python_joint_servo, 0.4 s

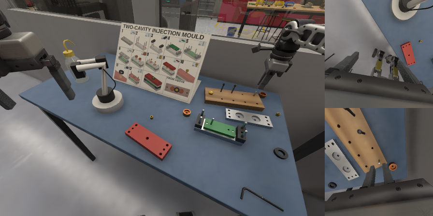R joints 97 45 -107 40 -77 86 -66, 557 -469 929, 0 0 -100, 86 -50 0, 21. L joints 120 62 -95 118 -67 103 -111, 349 250 1071, 0 0 -100, 20 -98 0, 110. Torso joints 379. Base. Camera 121 -5 1254, 70 -5 -71, -6 -100 0
right.servo_j([1.689, 0.783, -1.868, 0.694, -1.352, 1.499, -1.155])
right.gripper.move(0.021)
left.servo_j([2.097, 1.089, -1.656, 2.065, -1.170, 1.790, -1.934])
left.gripper.move(0.110)
torso.move(0.379)
base.move(0.000, 0.000, 0.000)

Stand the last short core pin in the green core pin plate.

right.servo_j([1.642, 0.764, -1.864, 0.658, -1.345, 1.472, -1.162])
left.servo_j([2.098, 1.088, -1.656, 2.066, -1.170, 1.790, -1.934])
